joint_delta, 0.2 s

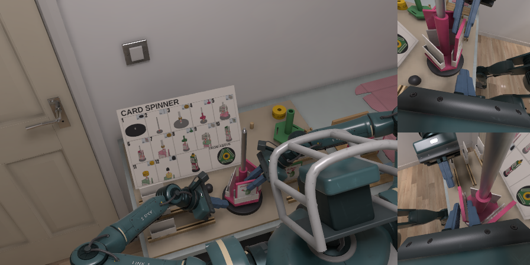R joints 101 38 -109 116 -75 31 -18, 402 21 152, 5 71 -70, 100 -7 0, 18. L joints 89 67 -107 120 -52 38 -64, 377 119 118, 1 -79 -61, -100 0 -1, 0. Torso joints 360. Base. Camera -299 335 1202, 67 -15 -73, -29 -96 -6

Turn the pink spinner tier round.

R508516511508516516491500
